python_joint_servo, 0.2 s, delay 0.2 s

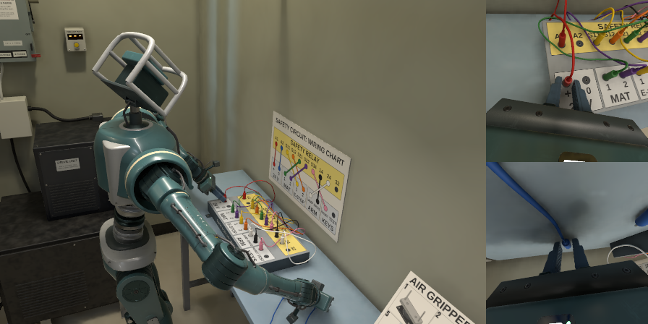R joints 43 72 -81 82 144 -15 105, 503 -413 865, 65 37 -67, -49 87 0, 21. L joints 66 68 -109 131 7 -49 79, 398 211 921, 64 -22 -74, -33 -94 -1, 21. Torso joints 490. Base. Camera -130 -1184 1774, 37 83 -42, 92 -39 3
right.servo_j([0.759, 1.262, -1.408, 1.431, 2.515, -0.256, 1.830])
right.gripper.move(0.021)
left.servo_j([1.146, 1.189, -1.902, 2.289, 0.124, -0.849, 1.373])
left.gripper.move(0.021)
torso.move(0.490)
base.move(0.000, 0.000, 0.000)

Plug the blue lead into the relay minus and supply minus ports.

right.servo_j([0.753, 1.257, -1.405, 1.428, 2.517, -0.252, 1.825])
right.gripper.move(0.000)
left.servo_j([1.146, 1.188, -1.902, 2.288, 0.126, -0.849, 1.372])
